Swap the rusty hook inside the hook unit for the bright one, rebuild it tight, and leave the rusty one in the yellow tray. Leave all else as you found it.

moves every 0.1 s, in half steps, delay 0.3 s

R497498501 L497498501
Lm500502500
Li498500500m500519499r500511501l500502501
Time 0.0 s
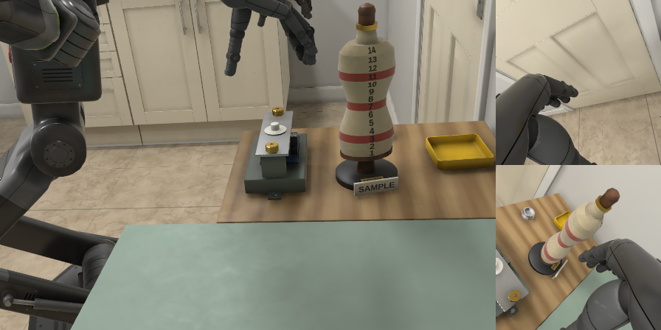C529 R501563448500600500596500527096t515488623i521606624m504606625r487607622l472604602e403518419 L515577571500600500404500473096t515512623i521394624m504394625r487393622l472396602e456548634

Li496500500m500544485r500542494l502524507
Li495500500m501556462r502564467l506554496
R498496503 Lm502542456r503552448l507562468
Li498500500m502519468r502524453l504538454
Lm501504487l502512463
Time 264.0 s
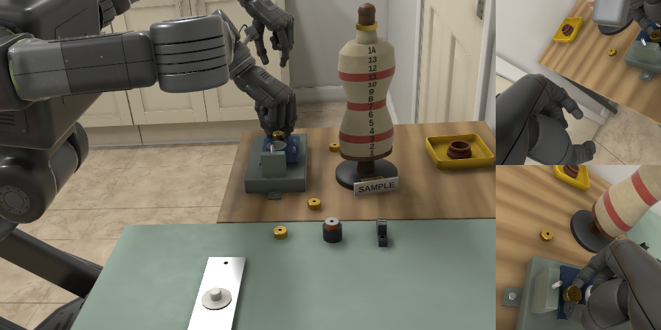C529 R503612489500600500575501434007t514531624i515562625m506544568r490540560l479539554e475549428 L506593542500600500420500561018t515476625i516430626m506456574r490459566l478461560e443548622

Rt501498500i500501500
Rt501498500i500502500
Ri500502500
hold
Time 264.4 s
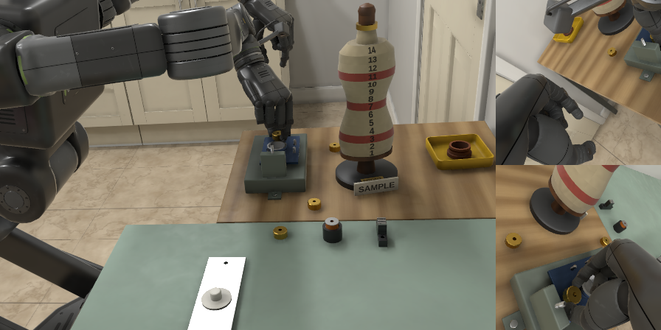C529 R503612489500600500551500414011t514528625i516564626m507544569r490540561l479539555e476549435 L506593542500600500420500561018t515476625i516430626m506456574r490459566l478461560e443548622

R497498501500498500500
R498498499500492500500
R498498499500476500500e498476492
R498498499500438500500t500499500e494456464
R498498499500400500500i499501500m500500502r500500502l500500502
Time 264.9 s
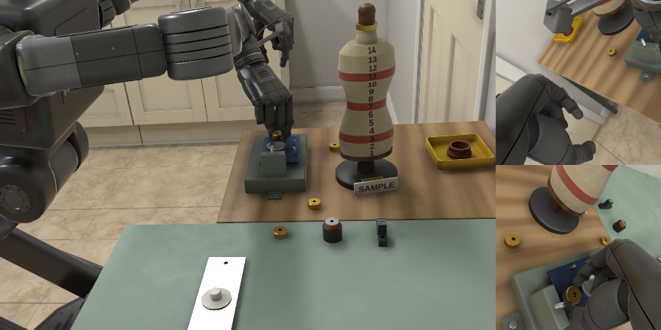C529 R503612489500600500553500415012t514528624i516566626m507544569r490540561l479539555e476549435 L506593542500600500420500561018t515476625i516430626m506456574r490459566l478461560e443548622

R498498496500376500500l500500503
R498498496502372501500m500500502r500500502
R497496498502370501500t501500500m500500502r500500502l500500502
R498496499502372501500m500500502r500500502l500500502e464498391
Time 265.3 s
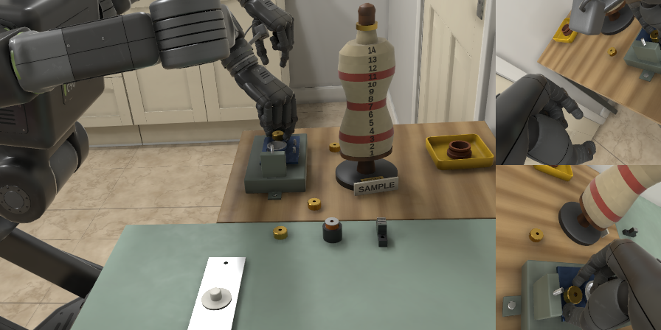C529 R503612489500600499589500455013t514527624i515567626m507543571r490540562l479539557e474543425 L506593542500600500420500561018t515476625i516430626m506456574r490459566l478461560e443548622

R498496499503378499500m500500502r500500502e463494409
R498498499503388499500t500501500i500497500m500500502r500500502
R498496499503414499500t500505500i501493500
R501498498503446499500
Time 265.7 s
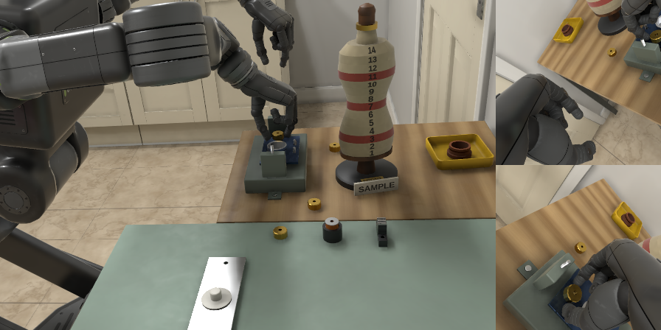C529 R503612489499600499594501535013t515527624i515567626m507543573r490540565l479539559e468541405 L506593542500600500420500561018t515476625i516430626m506456574r490459566l478461560e443548622

R501498498503480499500t500505500i500499499
R498498499502506501500t500501500i500495499
R497498498500542500500t500507498i501490497m500500499r500500499l500500499
R498498499500580500500t501511496i503484496m500500497r500500497l501500497
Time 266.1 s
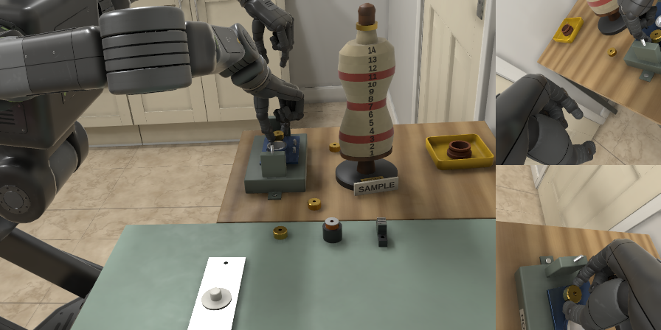C529 R503612489500600500572500570009t515530625i515564626m507543574r490540566l479539560e465540399 L506593542500600500420500561018t515476625i516430626m506456574r490459566l478461560e443548622

R498498499500608500500t501514495i503481494
R498498499500624500500m500500497r500500497e538512587
R498498499498630499500t502514496i502483495m500500497r500500497l501500497
R498496499498632499500m500500497e535514618
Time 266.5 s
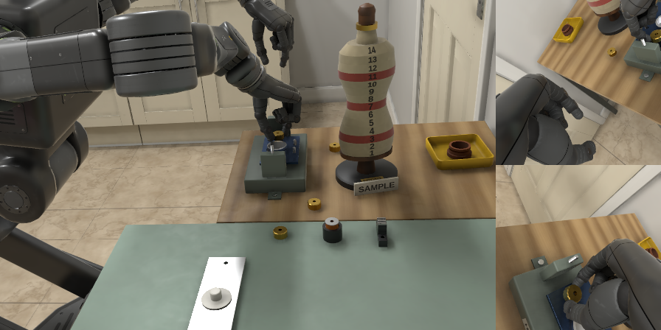C529 R503612489499600500594501534007t514531624i516563626m507543572r490540564l479539557e468543404 L506593542500600500420500561018t515476625i516430626m506456574r490459566l478461560e443548622

R497496498498630499500i503484495m500500497r500500497
R497498498498630499500m500500497r500500497l500500498e520520609
R497498498498610499500t502507498i501492498m500500499r500500499l500500499
R497496501498572499500t500501500i499500500m500500502r500500501l500500501
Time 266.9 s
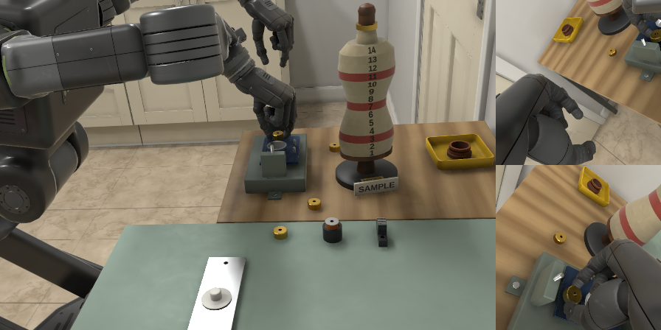C529 R504612489500600501589501454007t514530624i516562626m507544569r491540561l480539555e474546423 L506593542500600500420500561018t515476625i516430626m506456574r490459566l478461560e443548622

Rt500499500i499501500m500500502e501522524
R497498498499502502500t500498500i499501500
R497498498500464500500t501498500i500501500
R498498499500422500500t501497500i500502500
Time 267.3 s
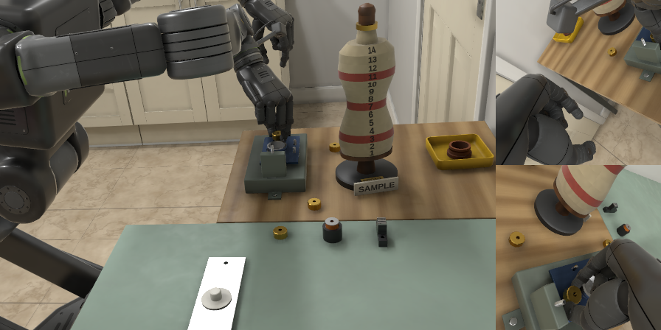C529 R503612489500600500553500415010t514529624i515564626m507544569r491540560l479539555e476549435 L506593542500600500420500561018t515476625i516430626m506456574r490459566l478461560e443548622

R499498497500388500500t500498500i500503499
R498498496500374500500t500500499
R498498496500370500500t500501500i500503500m500500502r500500502l500500501e474480390
R498496499503370499500i500501500r500501503l500500502
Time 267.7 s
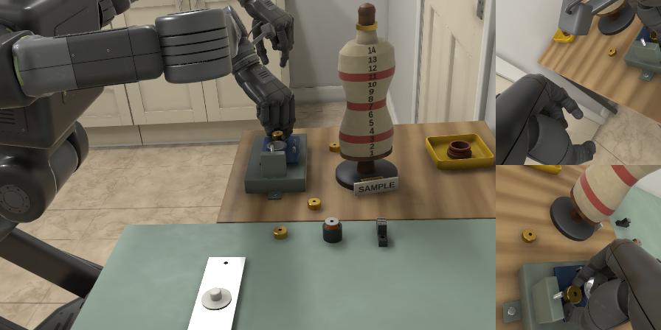C529 R503612489500600500583500444013t514526624i515566626m507544569r491540561l479539555e475548426 L506593542500600500420500561018t515476625i516430626m506456574r490459566l478461560e443548622

R498498499502374501500r499501504e462488399
R498496499503382499500i500499499m499500502l500500502
R498496499503396499500t501503500i500495500m499500504r499500503l500500503
R498498499503426499500t501505500i500495500
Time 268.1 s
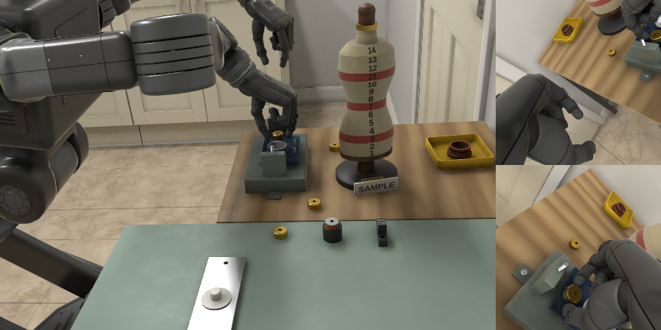C529 R503612489499600499597501524014t514527624i515568626m507544571r491540563l479539557e470545406 L506593542500600500420500561018t515476625i516430626m506456574r490459566l478461560e443548622

R501496498503460499500m500500502r500500501e491490485
R499498497500492500500t500504500i500500499
R498498499500518500500t500502499i501494498
R498498499500556500500t500508497i501489497m500500498r500500498l500500498e513522520
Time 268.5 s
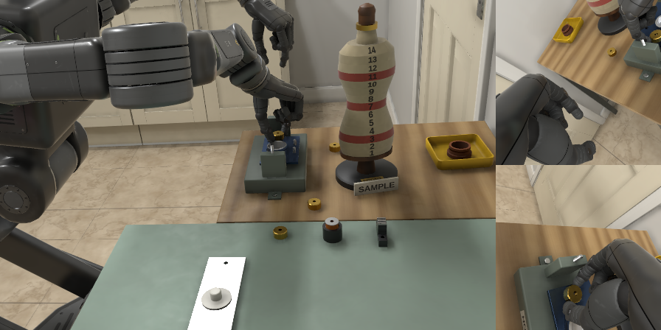C529 R503612489500600500573500569009t515530624i515565626m506543574r490540566l479539559e465544398 L506593542500600500420500561018t515476625i516430626m506456574r490459566l478461560e443548622

R498498499500592500500t501512496i502484496m500500497r500500497l501500497
R498498499500618500500t501513496m500500497e536520572
R498496499501626498500m500500497r500500497l501501497
R498498499499630497500m500500497r500500497e537512610
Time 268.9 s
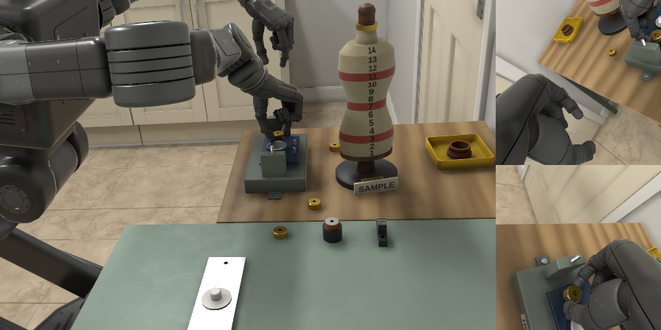C529 R503612489499600500590501545007t515531624i515564625m506543573r490540565l479539558e467546401 L506593542500600500420500561018t515476625i516430626m506456574r490459566l478461560e443548622

R498498499498630499500t502513496m500500497l500500498
R498498499497630501500m500500497r500500497l500500498e524510616
R497498498499624502500t502511497i501489497e515494606
R497496498498594499500t501504499i501496499m500500501r500501500l500501500
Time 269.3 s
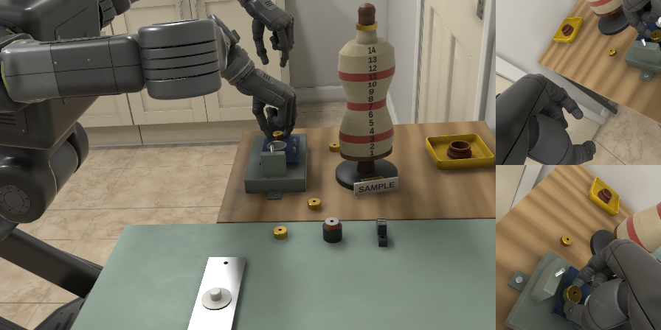C529 R503612489500600500593500464007t514530624i516562625m506544569r490540561l479540555e474549420 L506593542500600500420500561018t515476625i516430626m506456574r490459566l478461560e443548622

R497496498498556499500t500499500i500501500r500500502l500500501
R497498498500516500500t500499500i500501500e502516513
R499498497500488500500t500498500i500502500
R499498497500446500500t500498500
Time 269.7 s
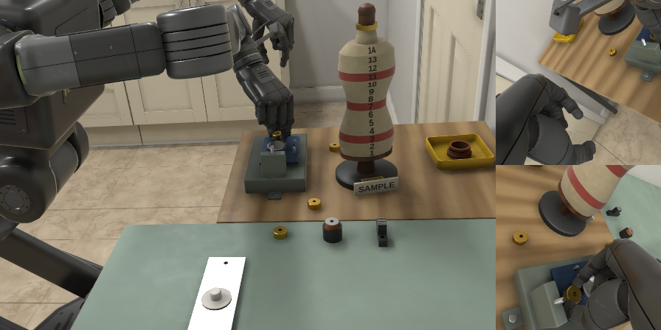C529 R503612489500600499554500416009t514530624i516564626m506544569r490541561l478540554e476549435 L506593542500600500420500561018t515476625i516430626m506456574r490459566l478461560e443548622

R499498497500408500500
R498498499502380501500
R497498498502372501500
R498496499502370501500i499501500m500500502r500500501l500500502e470482389
